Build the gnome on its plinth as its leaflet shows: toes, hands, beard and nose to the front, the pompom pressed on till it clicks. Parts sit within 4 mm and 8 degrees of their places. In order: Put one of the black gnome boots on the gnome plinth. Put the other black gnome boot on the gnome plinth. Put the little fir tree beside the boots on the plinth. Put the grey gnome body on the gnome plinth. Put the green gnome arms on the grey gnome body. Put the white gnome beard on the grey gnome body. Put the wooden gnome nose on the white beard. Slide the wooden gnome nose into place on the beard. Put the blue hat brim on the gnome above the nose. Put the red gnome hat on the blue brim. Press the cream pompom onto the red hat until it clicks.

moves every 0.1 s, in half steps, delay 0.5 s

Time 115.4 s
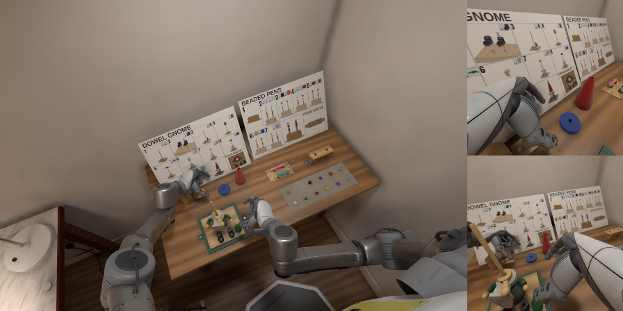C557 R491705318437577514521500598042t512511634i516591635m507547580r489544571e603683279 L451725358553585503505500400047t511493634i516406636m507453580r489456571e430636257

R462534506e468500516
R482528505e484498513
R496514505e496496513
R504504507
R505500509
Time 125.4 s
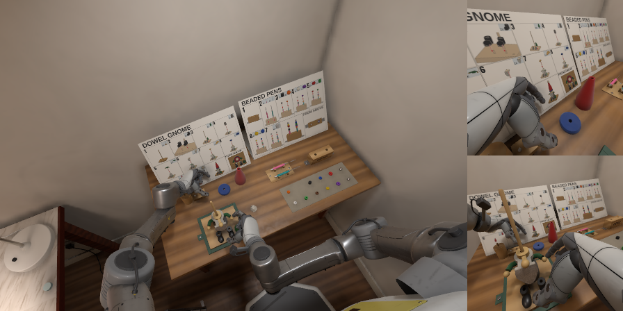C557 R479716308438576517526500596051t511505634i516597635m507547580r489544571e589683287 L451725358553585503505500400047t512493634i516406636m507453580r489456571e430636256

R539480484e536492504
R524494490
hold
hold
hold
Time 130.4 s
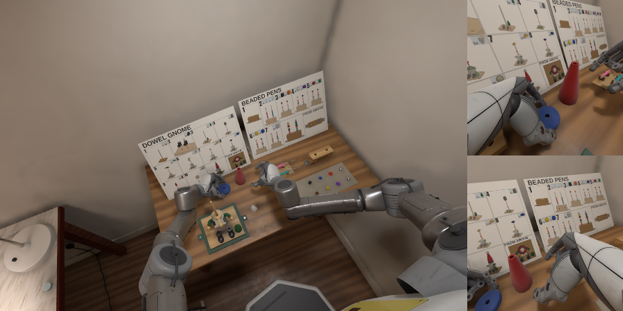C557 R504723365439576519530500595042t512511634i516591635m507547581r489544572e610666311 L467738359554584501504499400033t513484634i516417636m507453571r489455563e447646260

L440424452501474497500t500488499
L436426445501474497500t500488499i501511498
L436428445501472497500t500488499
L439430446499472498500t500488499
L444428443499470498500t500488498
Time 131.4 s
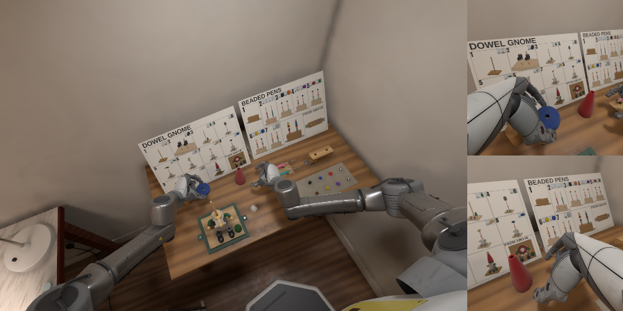C557 R504723365439576519530500595042t512511634i516591635m507547581r489544572e610666311 L448707345549585519534501406034t513485634i517418635m507451567r489454560e405624236

L546434427499472498500t500488499
L547436429497474499500t500488499
L546438432497474499500t500488499e501486515
L540448441499478498500t500488498e505490522
L529464456497484499500t500488498
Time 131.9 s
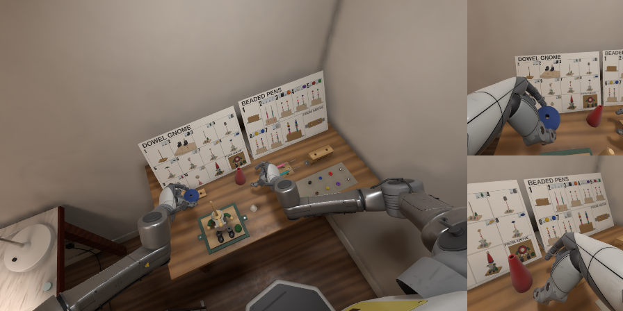C557 R504723365439576519530500595042t512511634i516591635m507547581r489544572e610666311 L445686328542584533560501420034t513485634i517418635m507451567r489454560e394611220

L516482474497492499500t500488498
L507496487t500488499
Lt500488499
L501502497t500488499
Lt500488499
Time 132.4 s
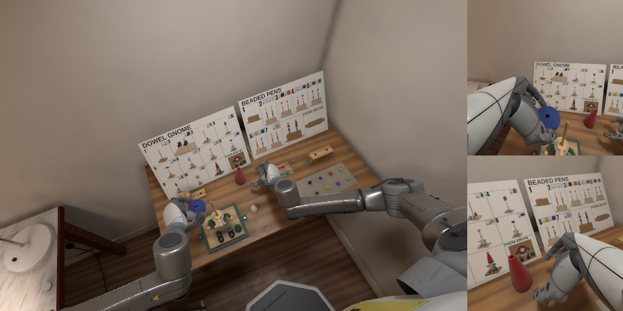C557 R504723365439576519530500595042t512511634i516591635m507547581r489544572e610666311 L456669311534584542578500437034t513485634i517418635m507451567r489454560e392607217

L510504511t500488499
L523508527t500488499
L532512540t500488499e527512569
L535516547t500488499
L526522534t500488499
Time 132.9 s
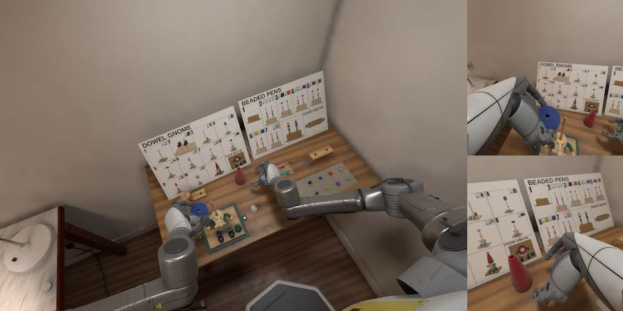C557 R504723365439576519530500595042t512511634i516591635m507547581r489544572e610666311 L458666308533584543580499440034t513485634i517418635m507451567r489454560e392606217

L513524512500500500500t500488498
L501524497t500488498
L497524495t500488498
L498534496t500488499e511518512
L501550497t500488499e513528512
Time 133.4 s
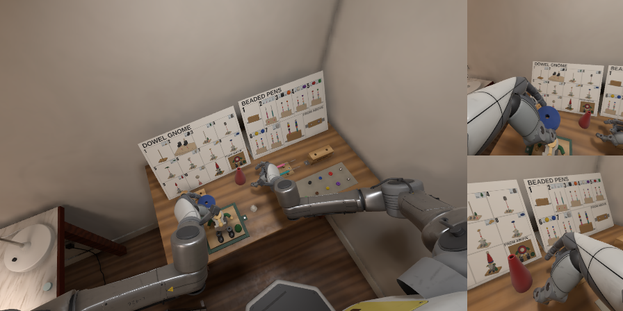C557 R504723365439577519530500595042t512511634i516591635m507547581r489544572e610666311 L464669316533584542580499440034t513485634i517418635m507451567r489454560e397609228

L501568497t500488499e518542509
L500580496t500488499e521552505
L499586494t500488499
L500584496t500488499e528576488
L498570496t500488499e527568486
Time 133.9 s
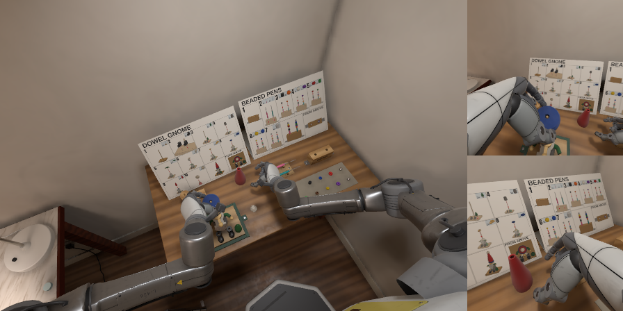C557 R504723365439576519530500595042t512511634i516591635m507547581r489544572e610666311 L465676318533584542580499440034t513484634i517418635m507451567r489454560e399614230

L498554496t500488499
L498538496t500488499
L500528496t500488498
L500516496t500488498
Lt500488498
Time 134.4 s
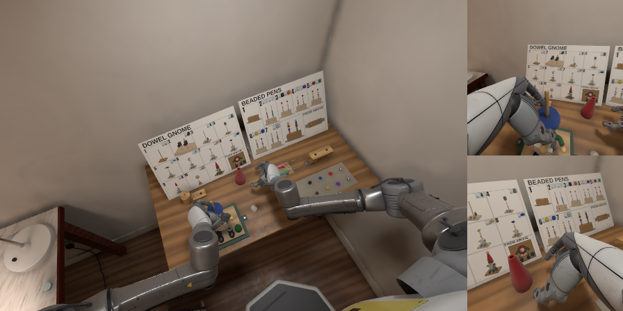C557 R504723365439577519530500595042t512511634i516591635m507547581r489544572e610666311 L465696318533584542580499439034t513484634i517417635m507451567r489454560e403629227

Lt500489499
Lt500489499
R499500498 Lt500490499i501510499
R483508502 Lt500495500i500505500
R462518508 L499500498t500500499i500499500
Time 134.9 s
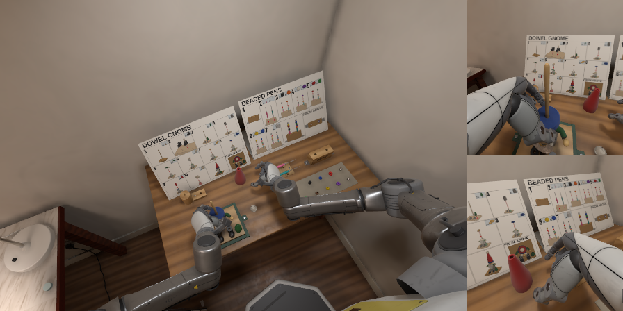C557 R504723365439576519530500595042t512511634i516591635m507547581r489544572e610666311 L465706318533584542580499439034t513484634i517417635m507451567r489454560e406637224

R440530515e428512512 Lt500501500
R427540520e412512512 Lt500501500
R438546516 L498500496t500501500i500499500
R462544508 Lt500501500i500498500
R485528501 Lt499505500i500493500m500501502r500501502
R496510497 Lt499508500i500492500m500501506r500501506
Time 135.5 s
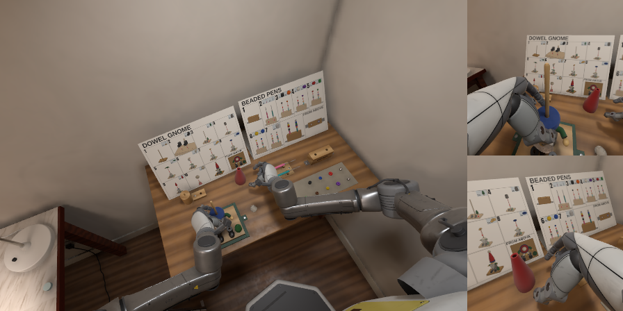C557 R501724366438576519530500595042t512511634i516591635m507547581r489544572e606667311 L465706318533584542580499440034t513484634i517416636m507451567r489454560e406637224

L498482492t499505500m500501506r500501506
L491462487t500501500m500500507r500501506e488472508
L472452467m500500506r500501505e473460487
L451452444m500500506r500501505e459454456
L430462430504498498500e456458428
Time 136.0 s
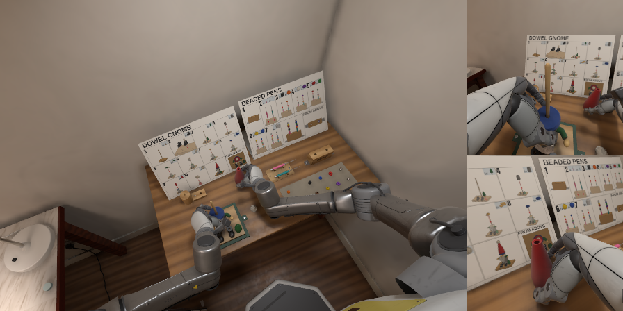C557 R487736371439577519530500595042t512510634i516591635m507547581r489544572e590671310 L465706318533584542580499440039t512488634i517413635m507452568r489454560e406637224

L417476430507496496500e462462414
R501498497 L411488431508494494500e470470403
L408492435508494494500e482486390
L409494437509494495500e491490390
L410494438509492495500e501494396
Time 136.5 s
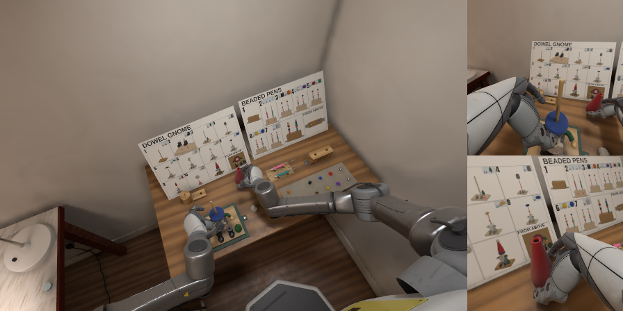C557 R487736370439576519530500595042t512510634i516591635m507547581r489544572e590671310 L460697312533584542580499440046t512492634i517407635m507453578r489456570e400630218

L425496446509494495500e505496414
L445498459507496496500e508502442
L468498476e506506472
hold
hold
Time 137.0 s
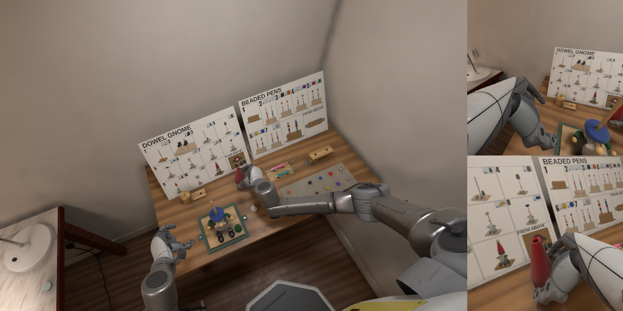C557 R487736370439576519530500595042t512510634i516591635m507547581r489544572e590671310 L437692296534580549583500444046t512492634i517407635m507453580r489456571e392622188

hold
Ri500499500
Rt500503500i500495500
Rt501504500i500494500
Ri500494500
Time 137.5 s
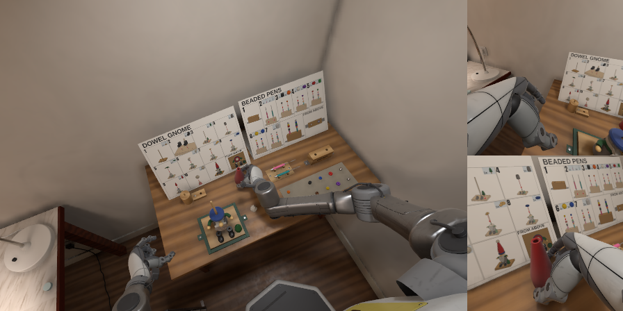C557 R487736370439576519530500595042t512510634i516591635m507547581r489544572e590671310 L424691287534577554584500446046t512492634i517407635m507453580r489456571e394621171

Rt500503500i500495500
Rt500502500i500495500
Ri500496500
Rt500502500i500496500
Rt500503500i500496500
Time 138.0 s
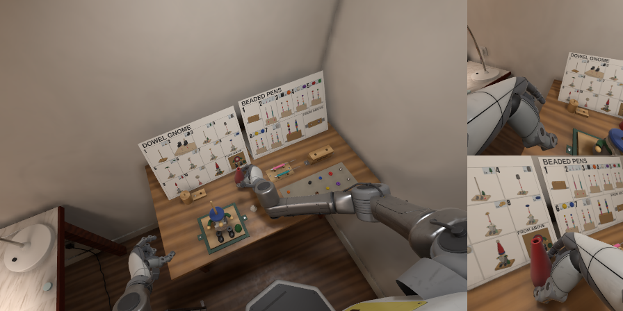C557 R487736370439576519530500595037t512513634i516586635m507547581r489544572e590671310 L424691287534577554584500446046t512492634i517407635m507453580r489456571e394621171

Rt500499500i500501500
Rt500504500i500497500m500500499r500500499
Rt500508499i501492499m500500497r500500497
Rt500512499i501489498m500500496
Rt500511499r500500497
Rt501512499i501488498m500500497r500500497
Rt500512499m500500497r500500497
Rt500512498m500500497r500500497
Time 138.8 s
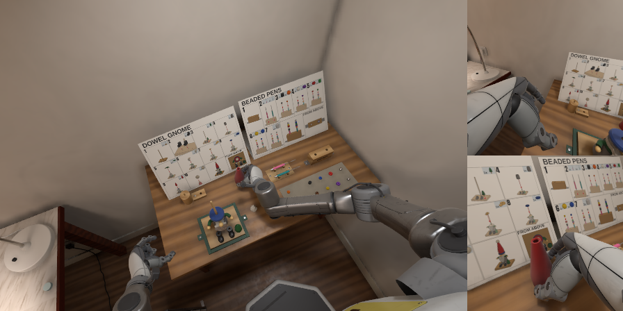C557 R487736370439576519530500595031t513516634i516580635m507547580r489544571e590671310 L425691287534577554584500446046t512492634i517407635m507453580r489456571e394621171

Rt500512498m500500497r500501497
R500482496t500512499m500500497r500501497
R500460496t500512499m500500497r500501497e505484518
R498438483t500512499m500500497r500501497e514480522 L498500496
R494424467499496498500t500512498m500501497
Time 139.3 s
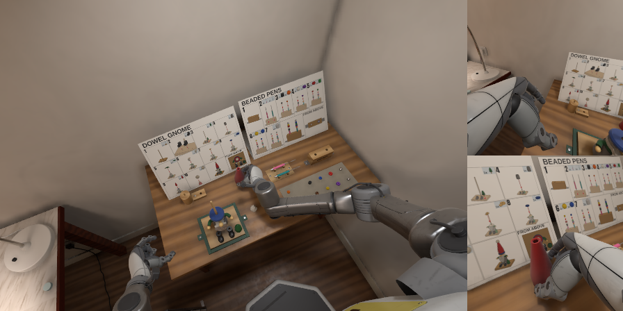C557 R487736370439576519530500595029t513517634i516578635m507547575r489544566e590671310 L425691288534577554584500446046t512492634i517407635m507453580r489456571e394621171

R491418446499494498500t500512498r500501498
R490414436500494500500t500512498m500501498r500501499e515490508
R488414428500494500500t500512499m500501499e509492509
R487416426500492500500t500512499e503492510
R487416426500492500500t500512499e497494508
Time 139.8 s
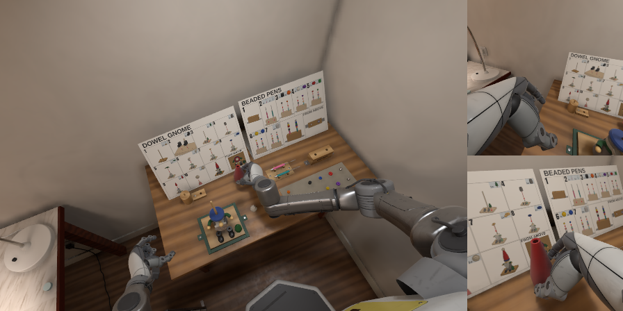C557 R487726368438576519530500595029t513517634i516578635m507547570r489545561e593669312 L424691288534577554584500446046t512492634i517407635m507453580r489456571e394621171

R488416428500492500500t500512498e491496509
R487416426500492500500t500512498e484498508
R487416426499492498500t500512498e477498507
R487416426499492498500t500512499e470498507
R487416426500494500500t500512499e463498508
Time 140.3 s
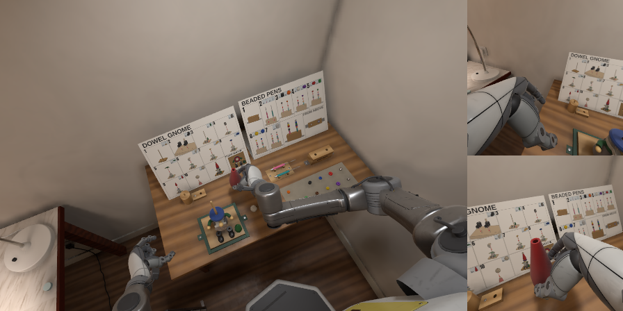C557 R484704352438577515524500597030t513517634i516578635m507549568r489546560e597667314 L424691287534577554584500446046t512492634i517407635m507453580r489456571e394621171

R487416426500494500500t500512499e454498508
R486420429499492498500t500512498e449498506
R488434441t500512498e454498506
R492450454500496500500t500512498e464496505
R494470471t500512498
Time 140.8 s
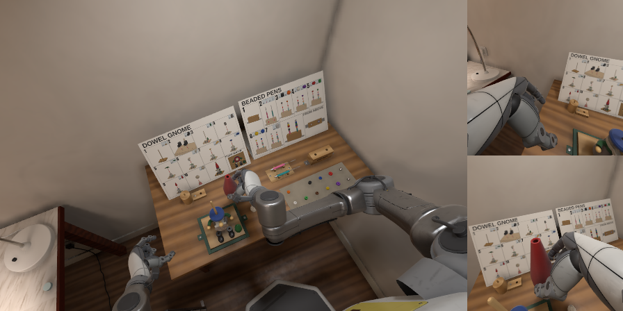C557 R482682333437577511518500598030t513517634i516578635m507549568r489546560e592667315 L424691288534577554584500446046t512492634i517407635m507453580r489456571e394621171

Rt500512499
Rt500512499
Rt500512499
Rt500512498
Rt500512498
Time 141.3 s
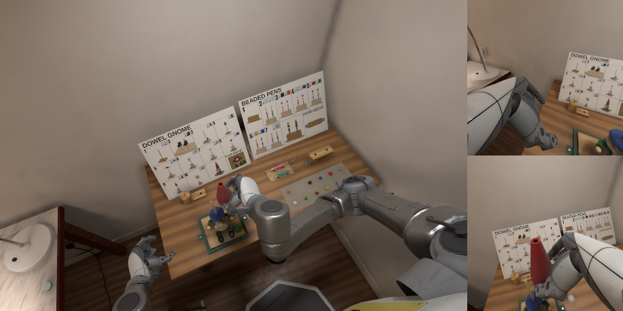C557 R479664319436577508513500599030t513517634i516579635m507549568r489546560e580668315 L424691287534577554584500446046t512492634i517407635m507453580r489456571e394621171

R499500494t500512498
Rt500512498
R499498494t500512499
Rt500512499
R498500496t500512499
Rt500512498
R494502496t500512498
